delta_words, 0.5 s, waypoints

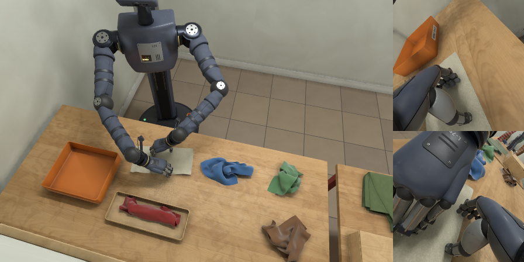R -199 1201 520, 0 100 0, 100 0 -4, 70, tips 15 4 124, 21 89 126, 4 89 125, -13 89 121, -28 91 108. L -197 1200 632, 0 100 0, 100 0 -4, 70, tips 15 -4 124, 21 -89 125, 4 -89 126, -12 -90 122, -27 -90 109. Base. Camera 1219, -1 85 53, 100 1 0

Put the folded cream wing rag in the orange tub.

R down 5 away 1 open 1t500501501i500500500m500500500r500500500l500499500 L down 6 open 1t500500500i500500500m500500500r500500500l500499500
